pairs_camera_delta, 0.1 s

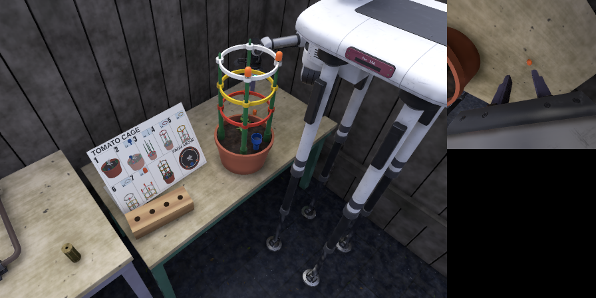R 146 -322 1554, -2 67 74, -5 -74 67, 42. Base. Camera 1153, 0 -67 -74

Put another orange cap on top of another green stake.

position x=+19 y=+28 z=+53 rotation rx=+0.5 ry=-0.3 rz=-1.1 | base forward=+0 left=+0 turn_left=+0.0
